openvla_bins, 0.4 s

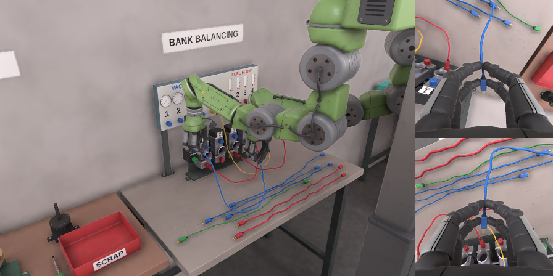R 206 83 1303, 3 90 44, -93 18 -31, 0, tips 19 -4 147, 18 8 148, -18 11 146, -18 -11 146. L -42 47 1227, 2 90 44, -58 37 -73, 0, tips 19 4 147, 18 -10 148, -18 -12 146, -18 11 146. Base. Camera 1590, -3 -90 -43

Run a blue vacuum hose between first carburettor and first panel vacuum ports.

69 124 94 127 89 108 0 128 128 128 128 128 128 128 128 128 128 128 128 124 97 125 130 174 151 0 128 128 128 128 128 128 128 128 128 128 128 128 128 128 128
